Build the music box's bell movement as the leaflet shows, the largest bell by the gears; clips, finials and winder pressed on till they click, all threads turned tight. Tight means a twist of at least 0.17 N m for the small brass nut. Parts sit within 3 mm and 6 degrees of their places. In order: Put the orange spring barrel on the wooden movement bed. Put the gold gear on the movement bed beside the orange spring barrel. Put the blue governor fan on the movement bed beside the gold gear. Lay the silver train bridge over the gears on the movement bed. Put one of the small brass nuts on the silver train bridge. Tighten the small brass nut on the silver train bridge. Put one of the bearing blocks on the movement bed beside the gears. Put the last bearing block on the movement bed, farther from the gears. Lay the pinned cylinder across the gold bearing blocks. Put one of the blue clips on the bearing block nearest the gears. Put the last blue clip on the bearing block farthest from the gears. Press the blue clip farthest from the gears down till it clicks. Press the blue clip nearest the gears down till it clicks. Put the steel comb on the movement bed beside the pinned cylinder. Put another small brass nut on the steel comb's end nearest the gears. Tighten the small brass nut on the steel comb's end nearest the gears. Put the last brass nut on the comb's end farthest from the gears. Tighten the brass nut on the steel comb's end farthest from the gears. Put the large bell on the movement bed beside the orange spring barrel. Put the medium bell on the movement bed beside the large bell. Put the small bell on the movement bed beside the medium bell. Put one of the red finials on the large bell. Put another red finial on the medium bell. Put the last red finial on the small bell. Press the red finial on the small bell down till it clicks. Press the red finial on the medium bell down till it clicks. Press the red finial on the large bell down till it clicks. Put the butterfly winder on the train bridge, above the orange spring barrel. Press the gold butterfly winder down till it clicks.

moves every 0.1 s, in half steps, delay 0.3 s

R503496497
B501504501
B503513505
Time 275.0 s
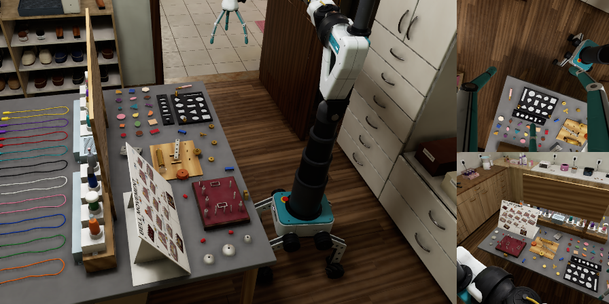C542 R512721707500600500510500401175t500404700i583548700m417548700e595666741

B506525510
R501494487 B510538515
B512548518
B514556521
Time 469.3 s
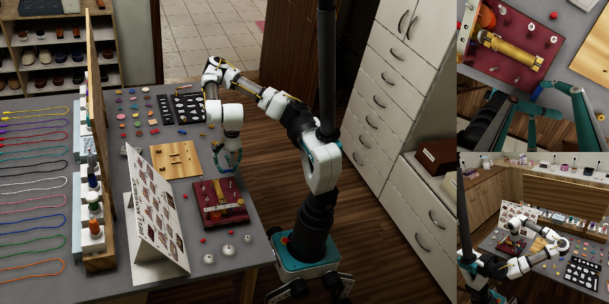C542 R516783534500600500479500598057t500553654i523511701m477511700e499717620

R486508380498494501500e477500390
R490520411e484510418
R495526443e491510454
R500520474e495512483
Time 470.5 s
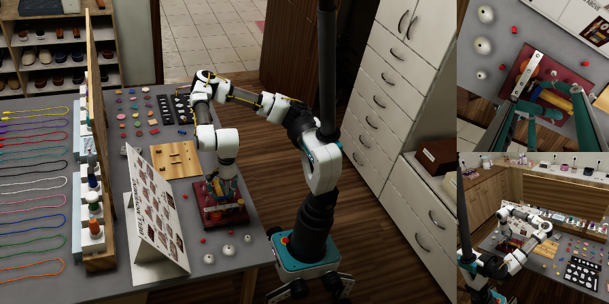C542 R511783499500600500474500597057t500553654i523511701m477511700e490713585

R504512498
R502512499
hold
R502502499
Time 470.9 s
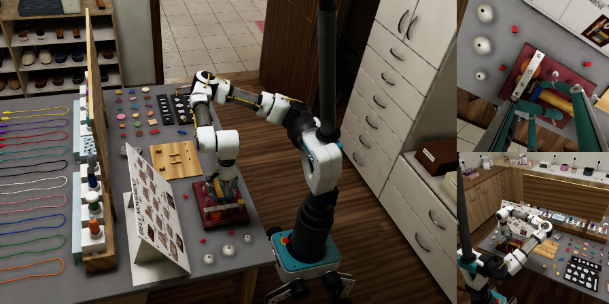C542 R512785498500600500474500597057t500553654i523511701m477511700e490714584

hold
hold
Ri509505500m491505500
Ri508505500m492505500
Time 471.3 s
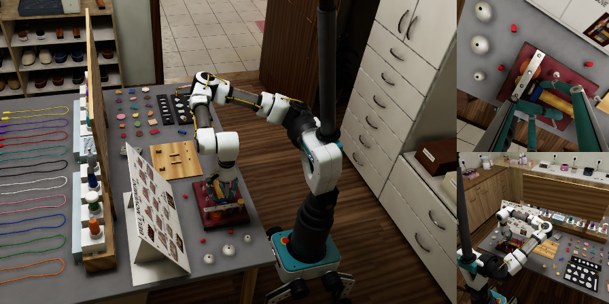C542 R512787498500600500474500597057t500553654i523511700m477511700e490715584

Ri508505500m492505500
Ri504503500m496503500
Ri500501499m501501499
Ri498500499
hold
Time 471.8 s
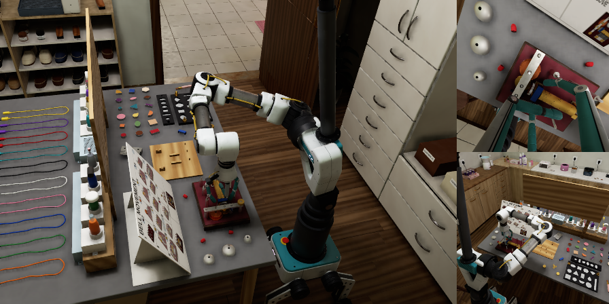C542 R512787498500600500474500597069t500553654i531516700m469515700e490715584

hold
Ri499500500m501501500
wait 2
R499482507
R493466520502504499500
R480464554503508501500
R463472587501514502500
R453480614500518500500
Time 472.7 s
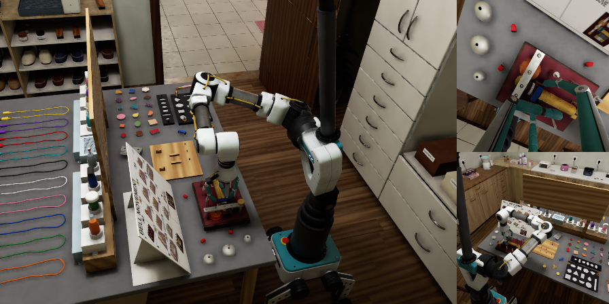C542 R512786499500600500474500597067t500553654i529516699m471517699e490715585

R447482625500520500500e535514639
R447484627502522499500e544512633
R447486627502522499500
R447488625502522499500
